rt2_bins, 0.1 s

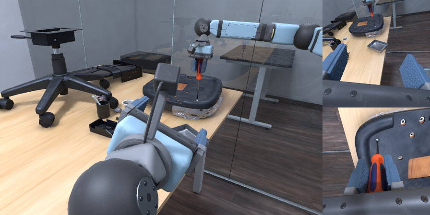R 679 -475 234, 0 3 -100, 99 14 0, 29. L 481 180 319, 21 -97 -7, -91 -17 -38, 94. Camera 338 455 492, 45 -79 -42, -86 -50 2

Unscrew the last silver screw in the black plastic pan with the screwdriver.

0 130 127 127 128 129 88 201 128 128 128 128 128 128 0
